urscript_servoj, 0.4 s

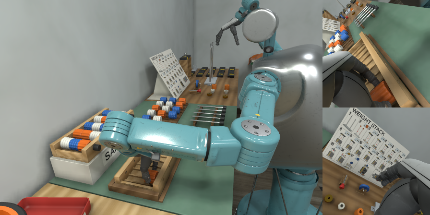R joints 138 60 -56 116 99 -116 57, 440 -281 317, 0 0 -100, 100 0 0, 96, tips 15 -12 123, 21 106 124, 4 106 125. L joints 125 108 -95 81 122 -103 -92, 329 581 45, 0 0 -100, -29 96 0, 18, tips 16 -24 124, 16 -69 125, 6 -45 63. Torso joints 106. Base. Camera -10 939 447, 58 -73 -37, -80 -60 -7
servoj([2.4173, 1.0486, -0.9790, 2.0315, 1.7197, -2.0187, 0.9951]) # right
rq_move(0) # right
set_thumb([0.015, -0.012, 0.123]) # right
set_index([0.021, 0.106, 0.124]) # right
set_middle([0.004, 0.106, 0.125]) # right
servoj([2.1862, 1.8808, -1.6605, 1.4201, 2.1219, -1.7936, -1.6135]) # left
rq_move(208) # left
set_thumb([0.016, -0.024, 0.124]) # left
set_index([0.016, -0.069, 0.125]) # left
set_middle([0.006, -0.045, 0.063]) # left
set_torso([0.106])
set_base([0.000, 0.000, 0.0000])

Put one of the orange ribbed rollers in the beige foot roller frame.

servoj([2.1815, 1.8938, -1.6696, 1.4317, 2.1221, -1.7819, -1.6224]) # left
rq_move(248) # left
set_thumb([0.017, -0.043, 0.118]) # left
set_index([0.018, -0.048, 0.119]) # left
